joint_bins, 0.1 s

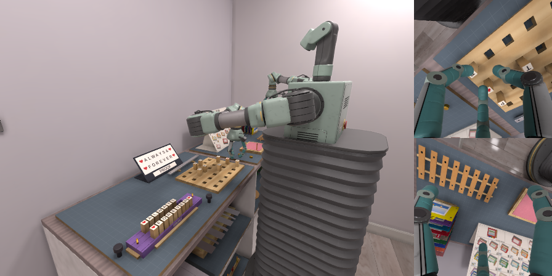R joints 113 65 -106 49 -129 124 31, 471 -643 279, 0 0 -100, 0 100 0, 142, tips 0 -82 147, 71 41 147, -71 41 147. L joints 77 19 -86 117 -141 117 147, 385 30 106, 0 1 -100, 1 100 1, 36, tips 0 26 147, 22 -13 146, -22 -13 147. Torso joints 382. Base. Camera -131 872 492, 62 -73 -28, -77 -64 -2

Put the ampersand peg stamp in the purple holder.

128 128 128 129 128 128 128 255 128 128 128 128 128 128 128 128 128 125 127 128 126 126 127 131 64 128 128 128 128 128 128 128 128 128 128 128 128 128
